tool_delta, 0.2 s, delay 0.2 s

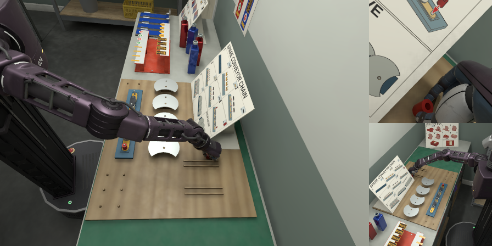R 173 674 372, 0 100 0, 100 0 3, 7, tips 13 25 104, 13 52 105, 6 37 57, -8 34 51, -18 33 46. Base. Camera 1527, 8 78 61, 99 -11 0

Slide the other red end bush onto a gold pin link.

R500500485500500500493t500507498i501493498m500500498r500500498l500501498 B500500500
